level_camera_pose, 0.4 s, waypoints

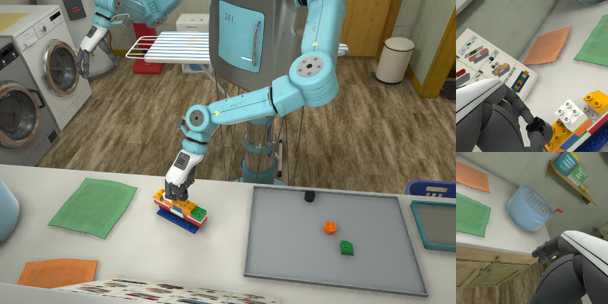R -458 512 993, 0 100 0, -73 0 -69, 96, tips 15 -12 123, 21 106 124, 4 106 125. L -155 673 566, 0 100 1, 56 0 83, 8, tips 18 -30 107, 18 -61 109, 7 -45 63. Base. Camera 794, -3 68 73, 100 5 0
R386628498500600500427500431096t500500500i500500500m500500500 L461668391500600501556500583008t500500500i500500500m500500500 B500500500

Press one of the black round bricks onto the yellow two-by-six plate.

L461669391499600500556500583000t500495497i501507496
